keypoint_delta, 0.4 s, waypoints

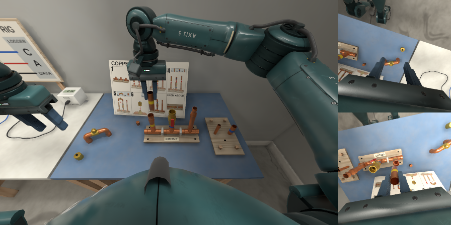R -68 255 331, -3 100 -3, -100 -3 -5, 21. L -339 260 197, -1 100 1, -100 -1 -7, 52. Base. Head -4 46. Camera 500, 0 72 69, 100 0 0

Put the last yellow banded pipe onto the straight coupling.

R499505500479499497521500499 L500500500 B500500500 E500500
